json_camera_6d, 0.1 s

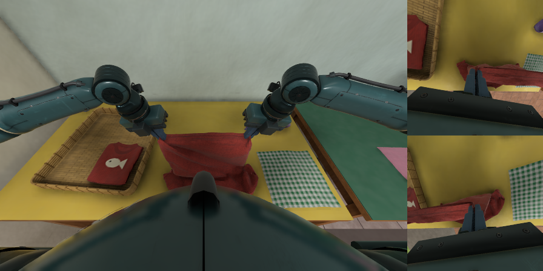R 149 -2 455, -21 49 85, 98 11 17, 3. L -139 2 455, 21 49 84, 98 -10 -18, 4. Base. Head 0 50. Camera 589, 0 -64 -77
{"right": {"position": [0.149, -0.002, 0.455], "rotation": [0.009, -0.867, 0.499, 0.978, 0.110, 0.175], "gripper": 0.003}, "left": {"position": [-0.139, 0.002, 0.455], "rotation": [0.009, -0.864, 0.504, 0.978, -0.097, -0.184], "gripper": 0.004}, "base": [0.000, 0.000, 0.000], "head": [0.000, 0.873]}

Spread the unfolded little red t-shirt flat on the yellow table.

{"right": {"position": [0.150, -0.004, 0.422], "rotation": [0.009, -0.863, 0.506, 0.970, 0.130, 0.204], "gripper": 0.005}, "left": {"position": [-0.141, 0.000, 0.422], "rotation": [0.011, -0.859, 0.512, 0.971, -0.114, -0.212], "gripper": 0.004}, "base": [0.000, 0.000, 0.000], "head": [0.000, 0.873]}
